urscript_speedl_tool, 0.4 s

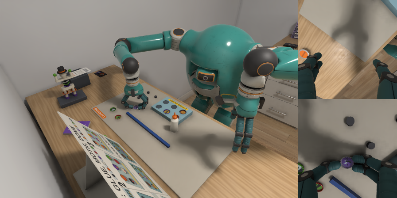R -93 552 682, 1 100 0, 100 -1 0, 24, tips 0 -23 129, 12 18 131, -12 18 130. L 260 426 391, 0 100 0, 24 0 97, 126, tips 0 73 146, 12 -71 147, -12 -71 147. Base. Camera 557, -3 59 81, 100 5 0

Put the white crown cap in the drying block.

speedl(in_tool([-0.007, 0.035, -0.088, 0.00, 0.00, 0.00]), a=5) # right
rq_move(240) # right
set_thumb([0.000, 0.000, 0.000]) # right
set_index([0.000, -0.006, -0.001]) # right
set_middle([0.000, -0.007, -0.001]) # right
speedl(in_tool([0.000, 0.000, 0.000, 0.00, 0.00, 0.00]), a=5) # left
rq_move(0) # left
set_thumb([0.000, 0.000, 0.000]) # left
set_index([0.000, 0.000, 0.000]) # left
set_middle([0.000, 0.000, 0.000]) # left
set_base([0.000, 0.000, 0.000])
